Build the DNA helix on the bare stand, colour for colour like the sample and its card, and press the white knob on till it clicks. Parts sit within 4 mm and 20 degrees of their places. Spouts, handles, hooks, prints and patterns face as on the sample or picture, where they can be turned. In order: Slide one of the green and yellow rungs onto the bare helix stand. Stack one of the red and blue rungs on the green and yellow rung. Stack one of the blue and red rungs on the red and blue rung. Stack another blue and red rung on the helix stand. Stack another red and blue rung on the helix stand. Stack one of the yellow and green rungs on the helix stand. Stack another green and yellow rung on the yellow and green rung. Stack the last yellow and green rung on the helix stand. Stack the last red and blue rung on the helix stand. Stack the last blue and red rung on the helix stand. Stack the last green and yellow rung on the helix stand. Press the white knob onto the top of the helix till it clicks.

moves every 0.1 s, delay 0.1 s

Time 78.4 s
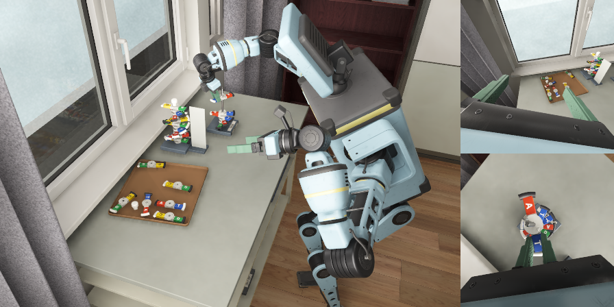C538 R487746673527594520558500419017e546678678 L506669481412533534545534583110e575707413

R500531500
R500522500e498512499
R500513500
R500508500
R500505500
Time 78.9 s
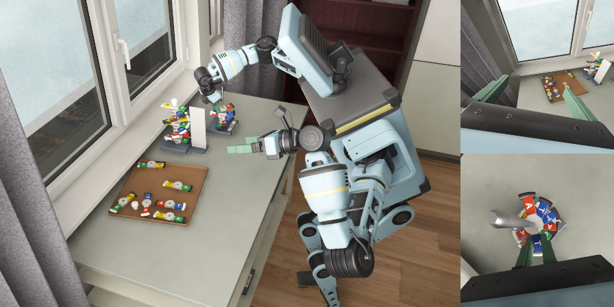C538 R487760673527594520558500419017e544684678 L506669481412533534545534583110e575707413

R500503500
hold
hold
R500501500499500501515
hold
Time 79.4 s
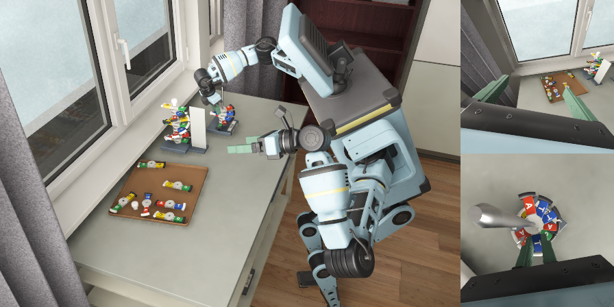C538 R487762673527594520558500419017e543685677 L506669481412533534545534583110e575707413

hold
hold
hold
hold
R497494498
R495487496500499499500
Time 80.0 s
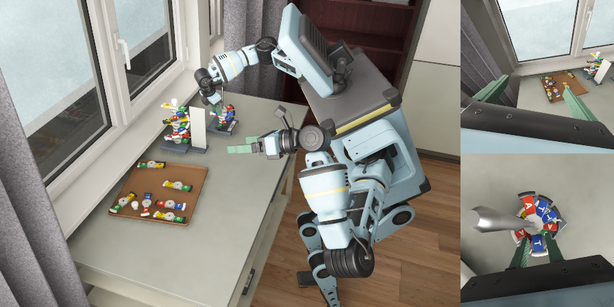C538 R487762673527594519558500419032e544685678 L506669481412533534545534583110e575707413

R493479494501495499500
R494476492501491499492
R500478486501486499500
R509484480501483499500
R517492475502482499500
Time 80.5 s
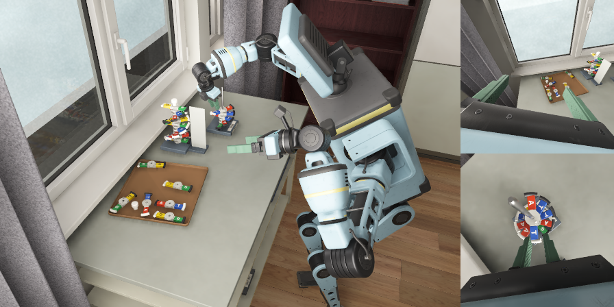C538 R486751667524594525571500430024e543681677 L506669481412533534545534583110e575707413

R523498472502482498500
R526500470502482498500
R526500470501482499500e507495504
R524501470501481499500
R523501471502482498500
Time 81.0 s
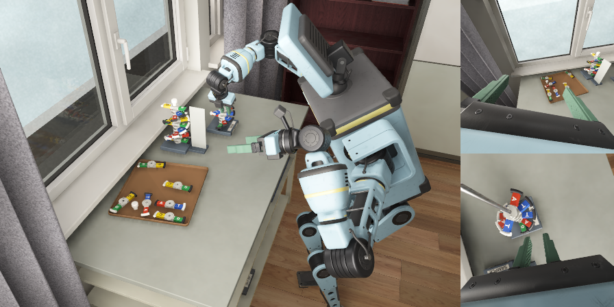C538 R499749652515592536591501459024e548679680 L506669481412533534545534583110e575707413

R518501472502482499500
R512502473501482499500
R507503474502482499500
R502504476502482499500
R496505478502482499500e484496486
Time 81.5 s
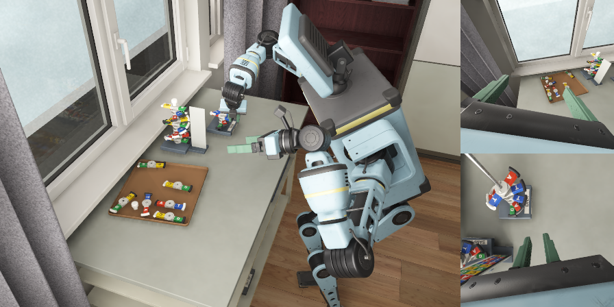C538 R507750637502590543600501493024e544677677 L506669481412533534545534583110e575707413

R490505479502482500500e483496484
R484506480502481500500e483496483
R479507482502481500500
R473507484502482501500
R468508485501482501500
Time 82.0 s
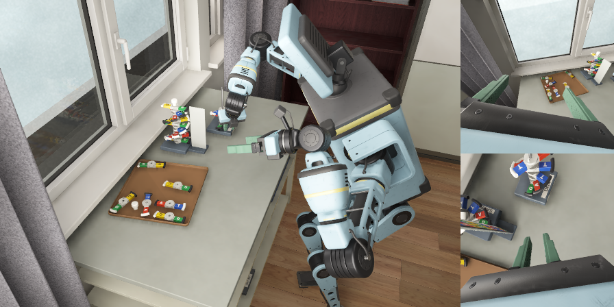C538 R499754626486588545596500529024e535676668 L506669481412533534545534583110e575708413

R464508486501482501500
R461508486502482501500e486500482
R459509487502481501500e487502483
R459509487501481502500e489504485
R460509487501482502500e489505485
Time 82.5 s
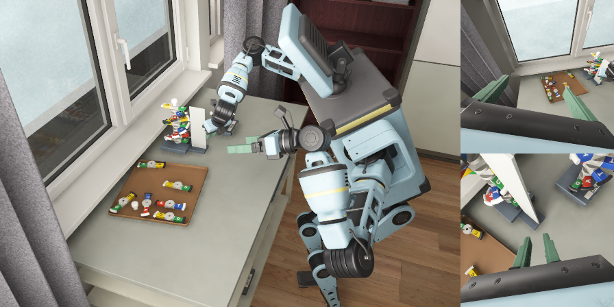C538 R478759617470586540580500560024e527677658 L506669481412533534545534583110e575707413

R460509487501482502500e491507485
R459509486501481502500e490507484
R459509486501481502500
R460509486501482502500
R460509486501482502500
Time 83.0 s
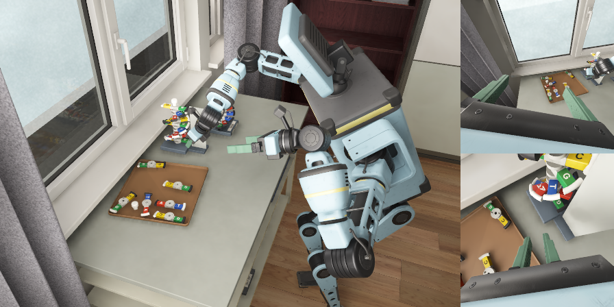C538 R456763609455584529554500584024e522681649 L506669481412533534545534583110e575707413

R460509486501481502500
R460510487500481503500
R461511489500482503500e494512485
R463513492500482503500
R467514495500483502500
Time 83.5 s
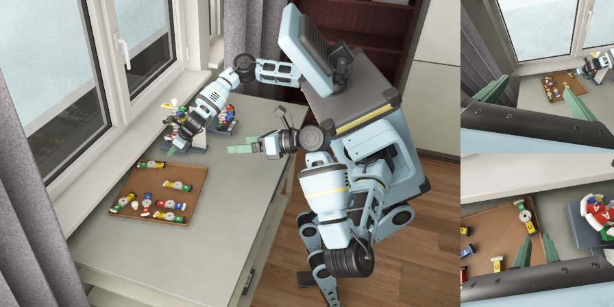C538 R434769601444582512522500598024e518688640 L506669481412533534545534583110e575707413

R472513498500486502500
R479510500500490502500
R487508501500494501500
R494504502499497500500
hold
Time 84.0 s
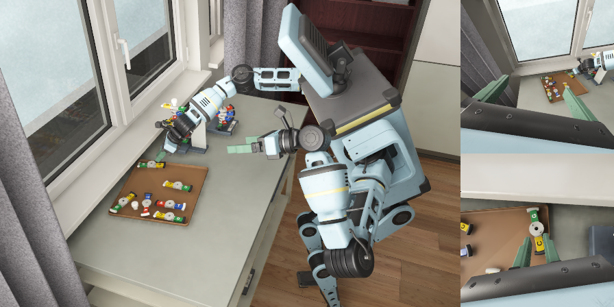C538 R423775600441581501502500600024e516697634 L506669481412533534545534583110e575707413

R500500501
hold
hold
R499506499
R499511499
R500513499
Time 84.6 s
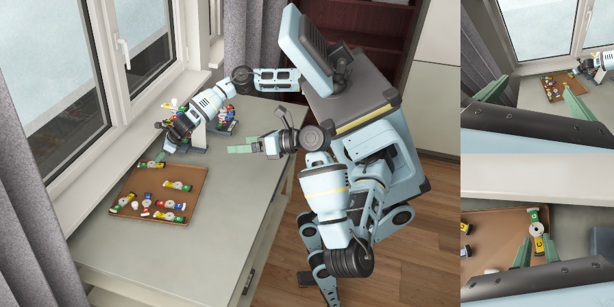C538 R422777600441581500501501600024e516698633 L506669481412533534545534583110e575707413

R499511500
R500511500
R500509499
R500507499
R500506499
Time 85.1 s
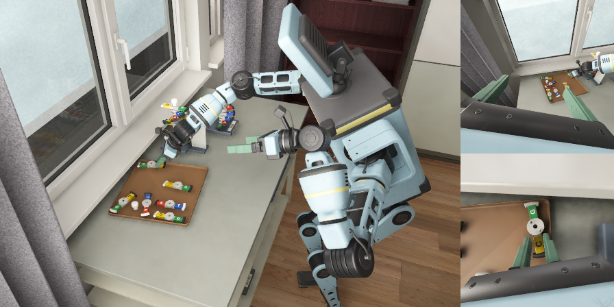C538 R422782600441581500501501600024e516703631 L506669481412533534545534583110e575707413

hold
R500501500
R500500500501500501476
hold
R500500500500500500500
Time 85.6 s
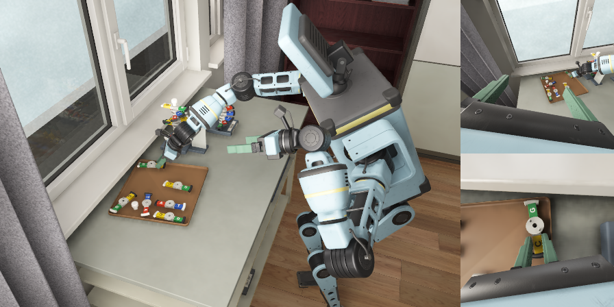C538 R422784600440580501501500600017e516704630 L506669481412533534545534583110e575707413

hold
hold
hold
R502495499
R505488498
R512480496
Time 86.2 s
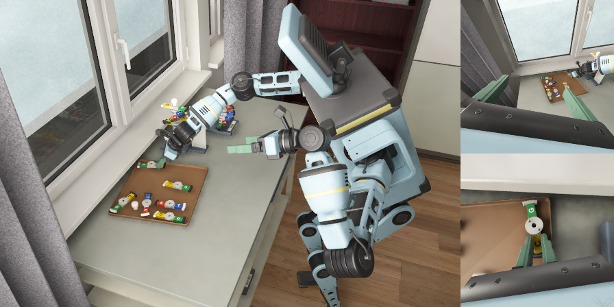C538 R423783600440580501501500600016e516703631 L506669481412533534545534583110e575707413

R518474493e503472518
R517463493500495500500e505466521
R515454494500490499500e508465524
R514450496500488499500e511467525
R514449499500487500500e514471527
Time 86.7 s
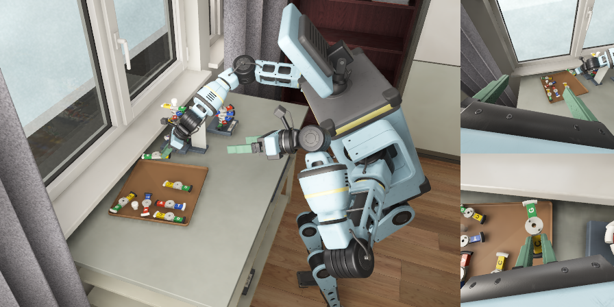C538 R431766597440580496494500600016e518688641 L506669481412533534545534583110e575708413

R515450504499486500500e518473529 Le500500500
R518453509499486499500e521477531
R519454515500486500500e524480532
R521457520500486500500
R522462526500486500500
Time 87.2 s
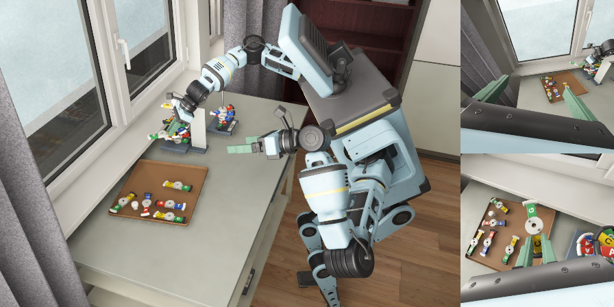C538 R440739600443580481469500595016e528674658 L506669481412533534545534583110e575707413

R522466531500486500500
R523471536500487500500
R523476539500487500500
R523480541500487499500
R523484542500488499500
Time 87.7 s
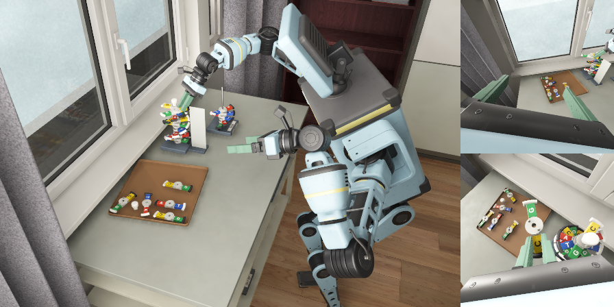C538 R452721619449580468446499584016e545673677 L506669481412533534545534583110e575708413

R523487544500488500500e530508520
R523490545500488500500
R522493546500488500500
R521496547500488500500
R520500547500487500500
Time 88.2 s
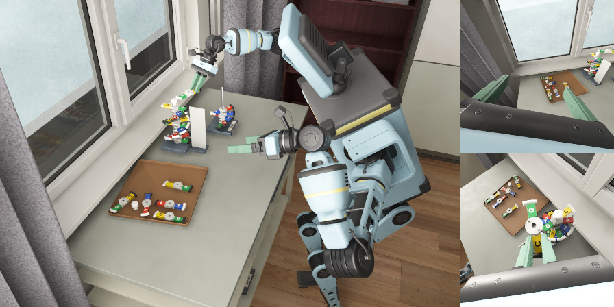C538 R464714643458580457428499569016e561679688 L506669481412533534545534583110e575708413

R520503547500487500500
R520506547501487500500
R519509547501488500500
R518512547500488500500
R517514546500488500500e495500498
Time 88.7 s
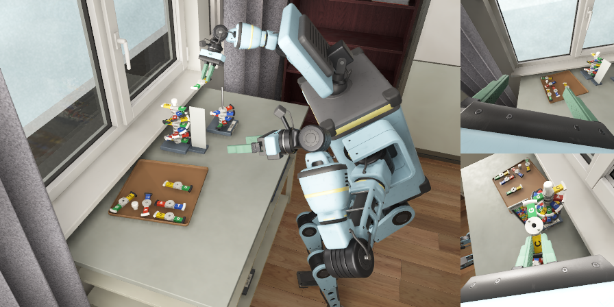C538 R475716670469580448414499550016e568684692 L506669481412533534545534583110e575708413

R515513540501489500500e491497497
R512511534501491500500
R509509525501494500500
R506506516500496500500
R503502508
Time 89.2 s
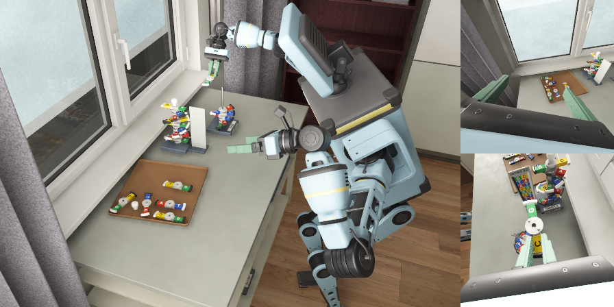C538 R482723691479580443406499534016e564684690 L506669481412533534545534583110e575707413

hold
hold
hold
hold
R503501497
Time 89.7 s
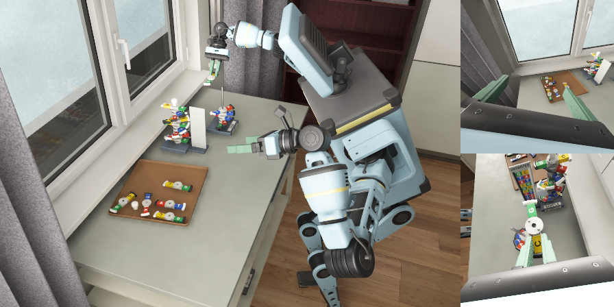C538 R482723693480580443405499532016e562684689 L506669481412533534545534583110e575707413

R508501494
R514501490
R519502487
R521502485500500499500
R519502485
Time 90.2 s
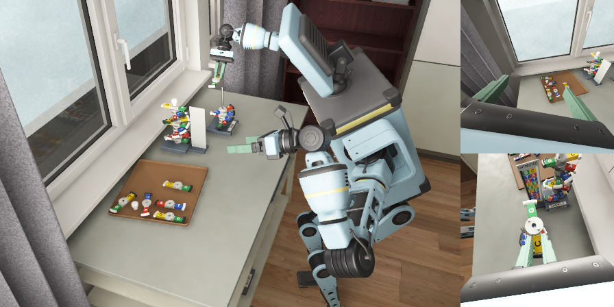C538 R489724688479580443405499532016e572686693 L506669481412533534545534583110e575707413

R515502489
R510501493500500500500
R505503496
R501505499
R500507500
